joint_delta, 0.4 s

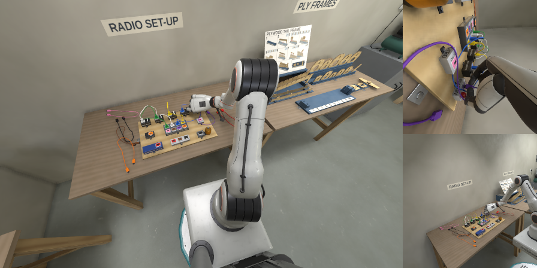R joints 17 34 109 -71 -64 0, 728 9 46, 78 10 -62, -5 99 9, 0, tips 22 54 153, 26 82 157, 9 65 88, -15 62 79, -31 59 72. Torso joints 508. Base. Camera 11 138 715, 57 -14 -81, -25 -97 0

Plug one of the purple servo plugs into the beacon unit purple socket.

R489494504480541480501t506521489i504478487m500500499r501501499l501500500 B500500500
